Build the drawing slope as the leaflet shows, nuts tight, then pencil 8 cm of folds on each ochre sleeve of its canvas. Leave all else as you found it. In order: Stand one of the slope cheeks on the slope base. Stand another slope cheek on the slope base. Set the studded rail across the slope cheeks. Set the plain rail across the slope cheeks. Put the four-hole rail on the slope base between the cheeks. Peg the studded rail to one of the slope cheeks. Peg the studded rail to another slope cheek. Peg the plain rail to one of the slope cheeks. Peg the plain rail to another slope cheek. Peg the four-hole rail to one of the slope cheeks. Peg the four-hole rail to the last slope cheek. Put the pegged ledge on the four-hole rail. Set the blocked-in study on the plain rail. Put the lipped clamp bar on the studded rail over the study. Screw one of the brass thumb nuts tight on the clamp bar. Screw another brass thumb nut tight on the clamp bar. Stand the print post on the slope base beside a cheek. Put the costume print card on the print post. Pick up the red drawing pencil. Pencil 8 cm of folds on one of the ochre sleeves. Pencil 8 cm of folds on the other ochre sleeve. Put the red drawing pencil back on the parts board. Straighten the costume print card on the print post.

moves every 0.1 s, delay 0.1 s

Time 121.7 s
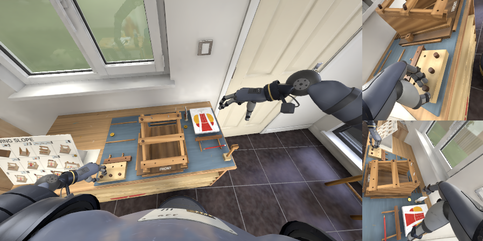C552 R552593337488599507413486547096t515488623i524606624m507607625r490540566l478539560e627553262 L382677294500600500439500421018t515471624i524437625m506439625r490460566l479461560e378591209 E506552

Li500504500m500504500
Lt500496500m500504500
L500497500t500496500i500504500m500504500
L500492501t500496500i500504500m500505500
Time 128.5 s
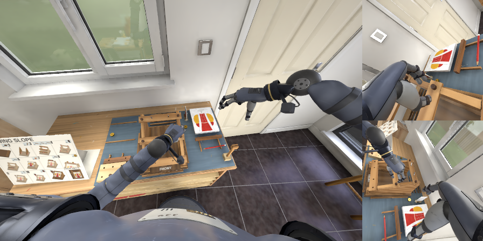C552 R552593337488599507413486547096t515488623i524606624m507607625r490540566l478539560e627553262 L488640337501594535439528426034t515478625i524429625m506429625r490459561l478460556e409623258 E506552

L455478492481500502500m501500500l501500502
L451481491482501502500r500500502
L449484489482501501500l500500502
L448488488483502501500r499499501
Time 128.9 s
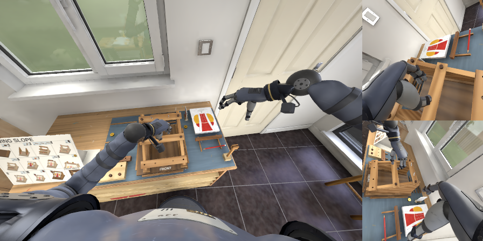C552 R552593337488599507413486547096t515488623i524606624m507607625r490540566l478539560e627553262 L467632332499600509438506422034t515478625i524429625m507429625r491460565l479460558e393613264 E506552

L447493487485503501500
L447499486487503500500l501501501
L448504484489504499500
L449509483491505499500
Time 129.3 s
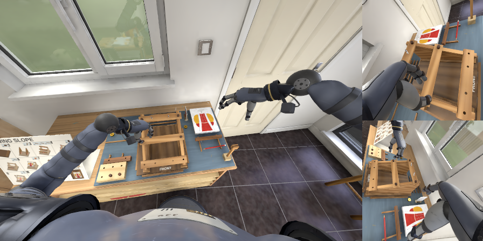C552 R552593337488599507413486547096t515488623i524606624m507607625r490540566l478539560e627553262 L444631325498599489434491426034t515478625i524429625m507429625r490460566l479461560e375598257 E506552

L451514482493505499500e473468469
L453518480495506499500e481473467
L455522479496507499500e487478467
L458526478498507499500e493485468
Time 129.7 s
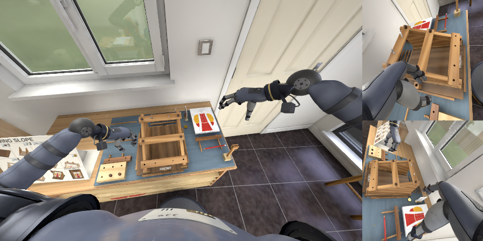C552 R552593337488599507413486547096t515488623i524606624m507607625r490540566l478539560e627553262 L423639317499598481427487433034t515478625i524429625m507429625r490460566l479461560e366586242 E506552

L460529476500508500500e499493467
L463531474503509500500
L465533473505509499500
L467535473507509499500
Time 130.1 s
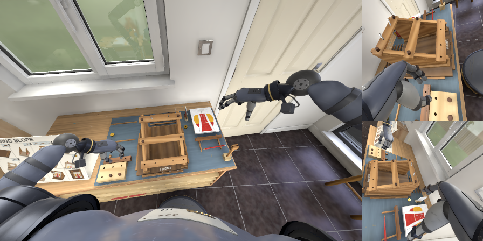C552 R552593337488599507413486547096t515488623i524606624m507607625r490540566l478539560e627553262 L407652306499599485419490442034t515478625i524429625m507429625r490460566l479461560e367585227 E506552

L469535473508510499500
L475534476509509499500
L481530480509508499500
L490518489
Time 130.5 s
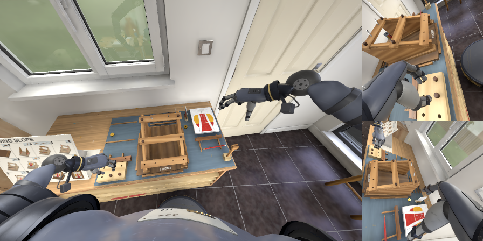C552 R552593337488599507413486547096t515488623i524606624m507607625r490540566l478539560e627553262 L396665297500600497413498451034t515478625i524429625m507429625r490460566l479461560e372588218 E506552

L497506497502502500500
hold
hold
hold
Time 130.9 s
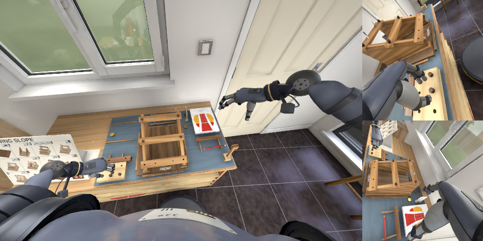C552 R552593337488599507413486547096t515488623i524606624m507607625r490540566l478539560e627553262 L395668295500600500411501454034t515478625i524429625m507429625r490460566l479461560e374590215 E506552

hold
L501513500t500494500i500504500m500505500
L501524500
L500522500499499501500t500494500i500504500m500505500
L500513500t500494500i500504500m500505500
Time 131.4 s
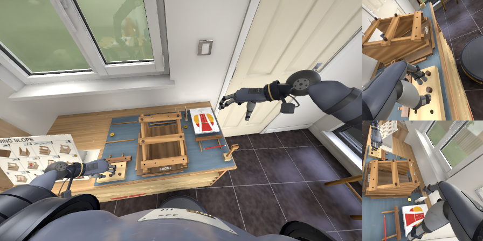C552 R552593337488599507413486547096t515488623i524606624m507607625r490540566l478539560e627553262 L395674295500600500411500454027t515474625i524431625m507432625r490460566l479461560e376593216 E506552

L500506500500500500500t500495500i500504500m500505500
Lt500495500i500504500m500505500
Lt500494500i500504500m500506500
Lt500494500i500504500m500505500
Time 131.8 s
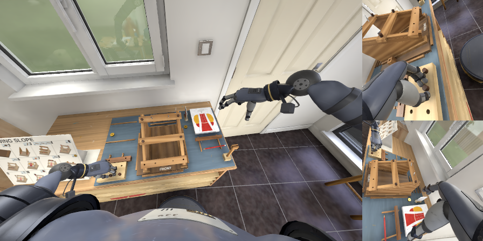C552 R552593337488599507413486547096t515488623i524606624m507607625r490540566l478539560e627553262 L395677295500600500411500454014t515468625i524437625m507439625r490460566l479461560e376594217 E506552

Lt500494499i500505500m500506499
Lt500498499i500505500m500506499
Li500505500m500501500
Lt500494498i499501499m499502499
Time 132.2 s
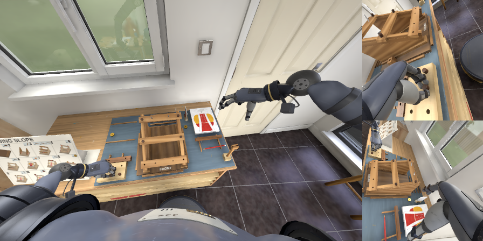C552 R552593337488599507413486547096t515488623i524606624m507607625r490540566l478539560e627553262 L395677295500600500411500454008t515466625i524441626m507443626r490460566l479461560e376594217 E506552

L500497500t501489497i499501499m499503498r500500498l500500498
L500492500t501486496i499502498m499505497r500500497
L500482500t501490497m500504498l501500497
L503474500i499504499r500500497l501499497
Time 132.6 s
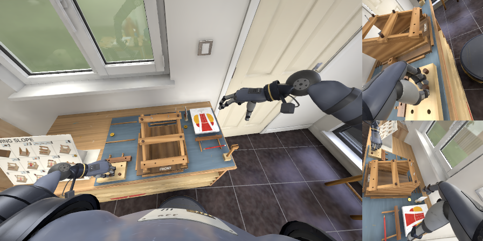C552 R552593337488599507413486547096t515488623i524606624m507607625r490540566l478539560e627553262 L395675295500600500411500454006t515463624i524440625m506443625r490460564l479461558e375592216 E506552

L518475501502503501500t500492498i499505499r500500497
L534480503503506501500l500500498
L544482504503507501500r500500497l500500498
L547481506504507501500
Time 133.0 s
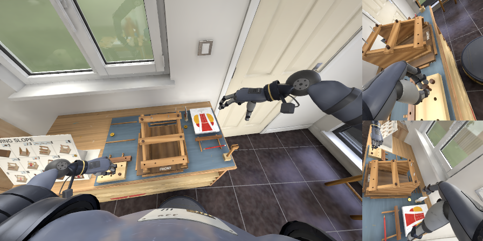C552 R552593337488599507413486547096t515488623i524606624m507607625r490540566l478539560e627553262 L402665296499600502409500458006t515463625i524440625m506443625r490460561l479460555e374589215 E506552

L549482506505507501500r500499497l500499498
L549483506504507501500
L549484507504507501500t500491497i499505498l500499498
L548486507505507501500t500490497i499506498m500505498r500499499
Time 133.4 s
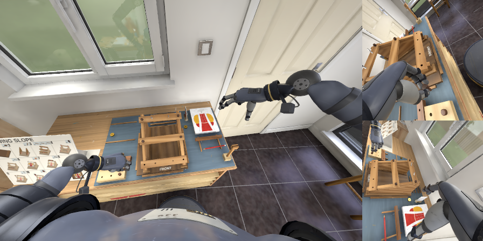C552 R552593337488599507413486547096t515488623i524606624m507607625r490540566l478539560e627553262 L426657299497600509405500469006t515463625i524440625m506443625r490459558l478460553e374593221 E506552

L544491507504507500500t500489496r500499499l500499499
L537495506503506500500l500499499
L521498504r500499499
L506499501501501499500r500499499
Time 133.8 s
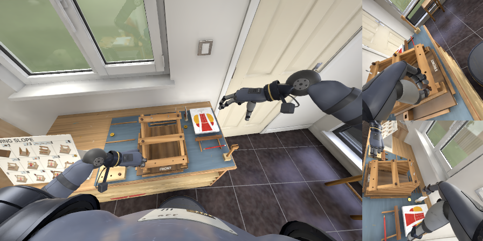C552 R552593337488599507413486547096t515488623i524606624m507607625r490540566l478539560e627553262 L443653302496599515403500477005t515463624i524441625m506443625r490458557l478459551e377599227 E506552

L500500499
hold
L499501500
L497507504498500498500
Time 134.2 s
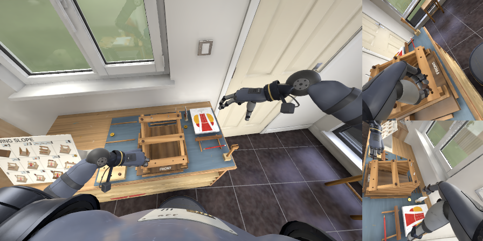C552 R552593337488599507413486547096t515488623i524606624m507607625r490540566l478539560e627553262 L444653302497599516402501478005t515463624i524441625m506443625r490458556l478458551e378600227 E506552

L496513507497500497500e503506506
L497513506
L499508504
L499503504
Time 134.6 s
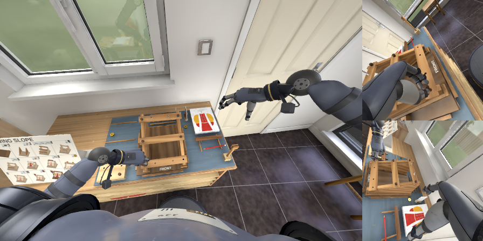C552 R552593337488599507413486547096t515488623i524606624m507607625r490540566l478539560e627553262 L443658304500599513402503478005t515463624i524441625m506443625r490458556l478458551e379602229 E506552

L499500504501500500500
L500501500507500501500
L501503494515500502500t499493498i498505498m500504498
L501505491518500503500
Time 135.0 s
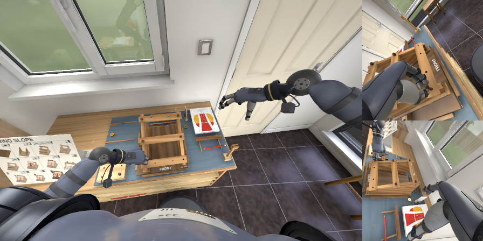C552 R552593337488599507413486547096t515488623i524606624m507607625r490540566l478539560e627553262 L443658305499598520402504479005t515463624i524441625m507443625r490458556l478458551e379601224 E506552

L501505491517500503500
L501504494511500502500
hold
hold
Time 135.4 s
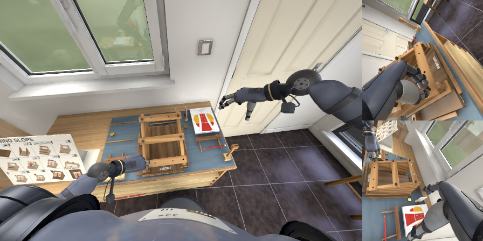C552 R552593338488599507413486547096t515488623i524606624m507607625r490540566l478539560e627553262 L443660303496592540402505479006t515464625i523441625m507443625r490458556l478458551e381600216 E506552

hold
L501501501t500491497
L502502501
L501505502t500490497
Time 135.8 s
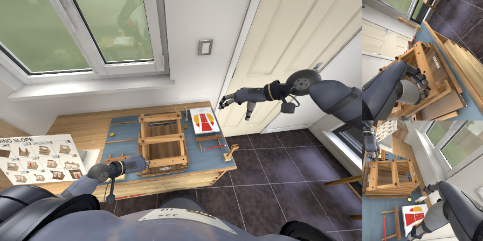C552 R552593337488599507413486547096t515488623i524606624m507607625r490540566l478539560e627553262 L444660303496592540402505479006t515464625i523441625m507443625r490458556l478458551e382600215 E506552

L499507503
L499507504
L499507503t501489497i499505499m499505498
L499504501
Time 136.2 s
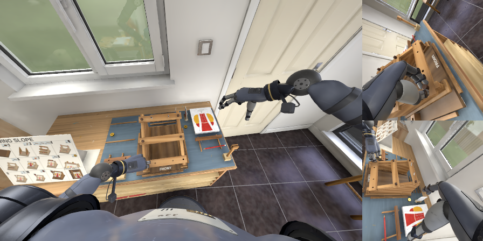C552 R552593337488599507413486547096t515488623i524606624m507607625r490540566l478539560e627553262 L443663305496592540402505479006t514463624i523441625m507443625r490458556l478458551e382601217 E506552

Li499506498
Li499507498m500506498
hold
Lt501492497i499505498m500504498
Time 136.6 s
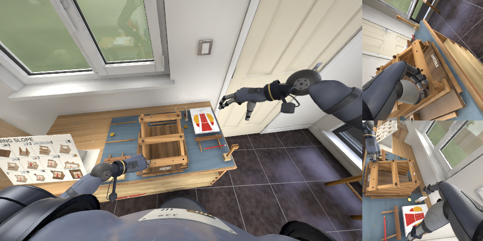C552 R552593337488599507413486547096t515488623i524606624m507607625r490540566l478539560e627553262 L443663305496592540402505479005t514463624i524441625m506443625r490458556l478458551e382601217 E506552

Lt500497499i500501499m500501499
L500500500t500501500i500499500m500499500
Lt500502500i500498500m500498500
Lt500503500i499497500m500496500
L500499499t500504500i500496500m500495500
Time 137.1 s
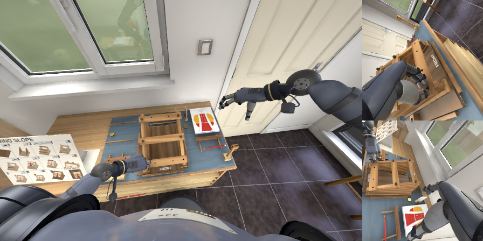C552 R552593337488599507413486547096t515488623i524606624m507607625r490540566l478539560e627553262 L444663305496592539402505479009t514465624i524439625m506442625r490458556l478458551e382601217 E506552

L500496498t500514500i500488500m500488500r500500503l501502504
L500489495t501513500i500490500m500489500r500501504l500501503e499496494
L498483492499500500500t501509500i500494500r500502507l501502506e497492492
L485484493494497501500r500500504l500501503e491487496
